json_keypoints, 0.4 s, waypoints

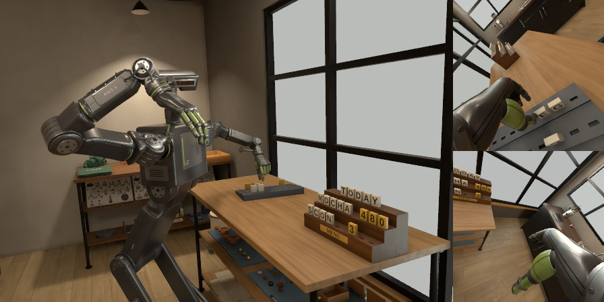R 302 -386 467, 0 0 -100, 100 0 0, 96, tips 15 -12 123, 21 106 124, 4 106 125, -13 107 122, -28 104 102. L 202 610 114, 5 -6 -100, -60 79 -8, 18, tips 15 -24 125, 15 -70 125, 7 -43 74, -10 -40 66, -22 -39 59. Base. Camera 766 -1180 566, -39 91 -15, 92 39 -6
{"right": {"points": [301.7, -385.9, 586.6, 243.8, -385.9, 466.6, 359.8, -385.9, 466.7], "thumb": [15.0, -12.1, 123.1], "index": [21.1, 105.7, 124.2], "middle": [4.0, 106.3, 125.3], "ring": [-12.5, 106.7, 121.6], "little": [-28.1, 104.4, 102.2]}, "left": {"points": [196.2, 617.3, 234.1, 190.2, 625.1, 113.0, 213.4, 594.7, 115.9], "thumb": [15.4, -23.6, 124.5], "index": [15.4, -70.5, 125.1], "middle": [6.5, -43.3, 73.8], "ring": [-10.1, -40.0, 65.8], "little": [-21.6, -39.4, 59.4]}, "base": [0.0, 0.0, 0.000]}

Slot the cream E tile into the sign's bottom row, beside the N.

{"right": {"points": [301.6, -386.0, 586.7, 243.5, -385.9, 466.7, 359.5, -385.8, 466.6], "thumb": [14.9, -12.0, 123.1]}, "left": {"points": [194.9, 620.7, 222.2, 187.9, 628.6, 101.2, 210.3, 598.3, 103.8], "thumb": [15.5, -23.5, 124.5], "index": [15.4, -70.3, 125.0], "middle": [6.5, -42.7, 73.4], "ring": [-10.4, -40.1, 65.2], "little": [-21.4, -39.1, 59.4]}}
